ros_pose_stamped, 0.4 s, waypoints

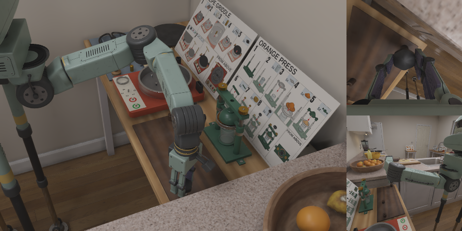R 653 -309 88, -1 0 -100, -68 -73 0, 46. Base. Camera 529 -994 947, 10 75 -65, 99 -12 1
pose: {position: {x: 0.6534, y: -0.3087, z: 0.0879}, orientation: {x: -0.931, y: 0.366, z: 0.004, w: 0.000}}
gripper: {position: 0.0460}
base: {forward: 0.0000, left: 0.0000, turn_left: 0.000}

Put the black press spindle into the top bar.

pose: {position: {x: 0.6655, y: -0.2892, z: 0.1642}, orientation: {x: -0.944, y: 0.330, z: 0.002, w: -0.001}}
gripper: {position: 0.0377}
base: {forward: 0.0001, left: 0.0000, turn_left: 0.000}
